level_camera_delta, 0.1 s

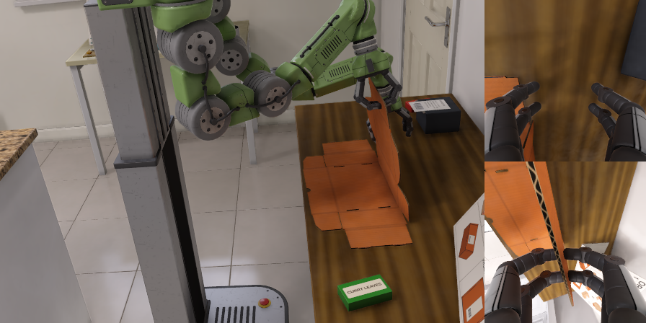R 298 597 1281, 21 93 -30, 96 -26 -13, 0, tips 19 -12 128, 18 4 129, -18 10 129, -18 -6 129. L 393 819 1558, 20 98 1, 98 -20 -1, 80, tips 19 48 147, 18 -48 147, -18 -48 146, -18 48 146. Base. Camera 849, -5 49 87, 99 11 0

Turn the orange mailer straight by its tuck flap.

R500500500500500500500t499505497i500490493m500489493r500515488 L500509500500500500499i500500499m500501500r500501500 B500500500
